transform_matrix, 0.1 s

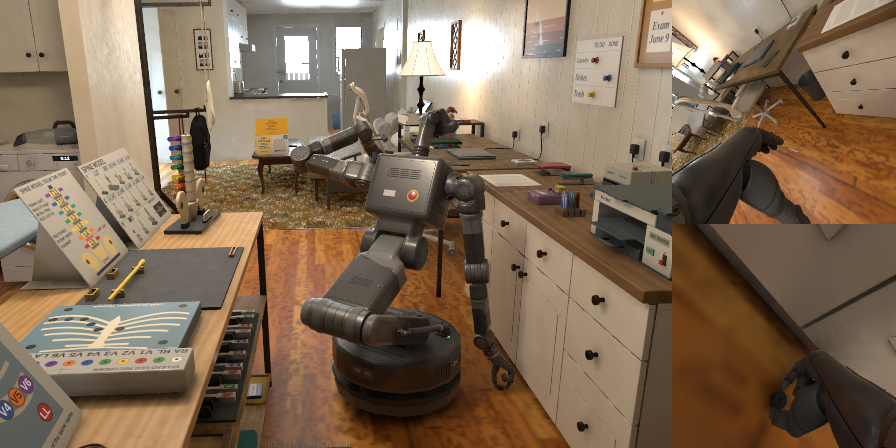R 225 -371 18, -22 -1 -98, 60 -79 -13, 16, tips 15 24 125, 15 68 126, 6 43 74, -10 40 66, -21 39 60. L 420 349 822, -1 4 -100, -100 0 1, 96, tips 15 12 123, 21 -106 124, 4 -106 125, -13 -107 122, -28 -104 102. Base. Camera -1816 -993 1297, 79 56 -27, 57 -82 -2
right matrix: 0.769 0.602 -0.217 0.225 0.615 -0.788 -0.008 -0.371 -0.176 -0.128 -0.976 0.018; gripper: 0.016; thumb: 0.015 0.024 0.125; index: 0.015 0.068 0.126; middle: 0.006 0.043 0.074; ring: -0.010 0.040 0.066; little: -0.021 0.039 0.060
left matrix: 0.003 -1.000 -0.008 0.420 -0.999 -0.004 0.041 0.349 -0.041 0.008 -0.999 0.822; gripper: 0.096; thumb: 0.015 0.012 0.123; index: 0.021 -0.106 0.124; middle: 0.004 -0.106 0.125; ring: -0.013 -0.107 0.122; little: -0.028 -0.104 0.102
base: 0.000 0.000 0.000

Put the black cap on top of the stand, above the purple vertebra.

right matrix: 0.768 0.601 -0.222 0.222 0.616 -0.787 0.001 -0.369 -0.174 -0.137 -0.975 0.017; gripper: 0.010; thumb: 0.015 0.029 0.125; index: 0.015 0.062 0.126; middle: 0.006 0.044 0.075; ring: -0.010 0.040 0.067; little: -0.021 0.039 0.059
left matrix: 0.003 -1.000 -0.007 0.420 -0.999 -0.004 0.041 0.349 -0.041 0.007 -0.999 0.822
